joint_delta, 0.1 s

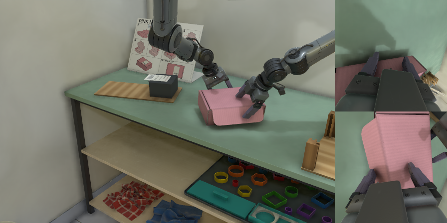R joints 32 37 -102 99 3 -37 -3, 304 -36 79, 36 42 -83, 87 16 46, 94. L joints 21 6 -28 54 -49 -39 78, 466 22 53, 7 -46 -88, 14 -87 47, 68. Torso joints 658. Base. Camera -987 218 686, 90 3 -44, 3 -100 -2

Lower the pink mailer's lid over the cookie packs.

R468498466492613499438499 L496501500506499498503500 T499 B500500500
